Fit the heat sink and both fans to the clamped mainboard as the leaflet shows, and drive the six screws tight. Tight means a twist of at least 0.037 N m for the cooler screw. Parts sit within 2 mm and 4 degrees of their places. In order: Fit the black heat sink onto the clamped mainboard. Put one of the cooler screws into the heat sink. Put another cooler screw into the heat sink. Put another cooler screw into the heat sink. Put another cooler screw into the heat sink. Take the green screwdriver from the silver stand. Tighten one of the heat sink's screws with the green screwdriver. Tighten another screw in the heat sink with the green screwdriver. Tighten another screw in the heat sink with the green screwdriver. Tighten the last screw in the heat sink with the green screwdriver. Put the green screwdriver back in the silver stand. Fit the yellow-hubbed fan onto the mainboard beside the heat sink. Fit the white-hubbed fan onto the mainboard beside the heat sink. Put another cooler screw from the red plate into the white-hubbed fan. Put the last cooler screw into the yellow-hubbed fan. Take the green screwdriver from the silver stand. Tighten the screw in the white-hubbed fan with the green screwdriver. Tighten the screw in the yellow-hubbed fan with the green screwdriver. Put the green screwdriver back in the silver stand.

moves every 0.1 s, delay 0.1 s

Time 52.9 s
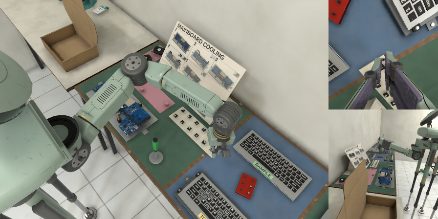C554 R547722363501600500401501489005e472661415

R444501534
R444501534
R444500533
R443500533
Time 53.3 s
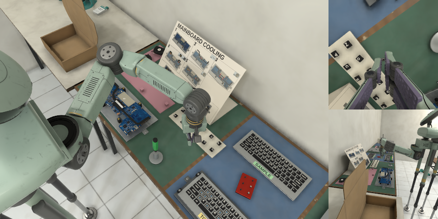C554 R525722377501600500401501489005e448660426

R443500534
R444500534
R445501533
R444501534500501501500
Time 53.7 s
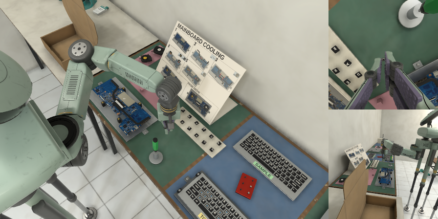C554 R502722390501600500401501489005e420662429

R443500534
R444500534
R443500534
R443500534
